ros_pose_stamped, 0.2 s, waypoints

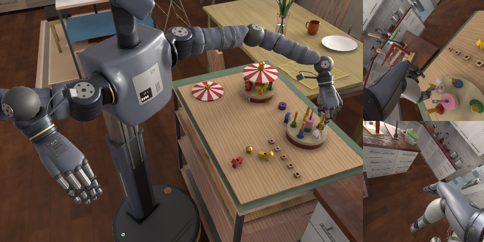R 304 -408 1329, 0 0 -100, 100 0 0, 96, tips 15 -12 123, 21 106 124, 4 106 125, -13 107 122, -28 104 102. L 605 515 1034, 7 5 -100, -71 70 -1, 22, tips 15 -21 124, 15 -73 125, 7 -43 73, -10 -40 63, -21 -39 58. Base. Camera 796 -569 1903, -51 54 -67, 76 65 -5
right_pose: {position: {x: 0.3045, y: -0.4081, z: 1.3290}, orientation: {x: -0.707, y: -0.707, z: 0.000, w: 0.000}}
right_gripper: {position: 0.0960}
right_thumb: {thumb_x: 0.0149, thumb_y: -0.0120, thumb_z: 0.1231}
right_index: {index_x: 0.0211, index_y: 0.1056, index_z: 0.1242}
right_middle: {middle_x: 0.0039, middle_y: 0.1063, middle_z: 0.1253}
right_ring: {ring_x: -0.0126, ring_y: 0.1067, ring_z: 0.1216}
right_little: {little_x: -0.0282, little_y: 0.1044, little_z: 0.1022}
left_pose: {position: {x: 0.6048, y: 0.5155, z: 1.0339}, orientation: {x: -0.386, y: 0.922, z: 0.010, w: 0.041}}
left_gripper: {position: 0.0221}
left_thumb: {thumb_x: 0.0151, thumb_y: -0.0208, thumb_z: 0.1242}
left_index: {index_x: 0.0150, index_y: -0.0730, index_z: 0.1255}
left_middle: {middle_x: 0.0067, middle_y: -0.0430, middle_z: 0.0731}
left_ring: {ring_x: -0.0103, ring_y: -0.0401, ring_z: 0.0626}
left_little: {little_x: -0.0214, little_y: -0.0390, little_z: 0.0579}
base: {forward: 0.0000, left: 0.0000, turn_left: 0.000}

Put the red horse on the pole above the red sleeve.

right_pose: {position: {x: 0.3041, y: -0.4083, z: 1.3290}, orientation: {x: -0.707, y: -0.707, z: 0.000, w: 0.000}}
left_pose: {position: {x: 0.5946, y: 0.4993, z: 1.0418}, orientation: {x: -0.308, y: 0.951, z: 0.007, w: 0.039}}
left_thumb: {thumb_x: 0.0153, thumb_y: -0.0207, thumb_z: 0.1242}
left_index: {index_x: 0.0153, index_y: -0.0728, index_z: 0.1254}
left_middle: {middle_x: 0.0067, middle_y: -0.0432, middle_z: 0.0737}
left_ring: {ring_x: -0.0103, ring_y: -0.0402, ring_z: 0.0640}
left_little: {little_x: -0.0209, little_y: -0.0388, little_z: 0.0595}
base: {forward: 0.0001, left: 0.0000, turn_left: 0.000}
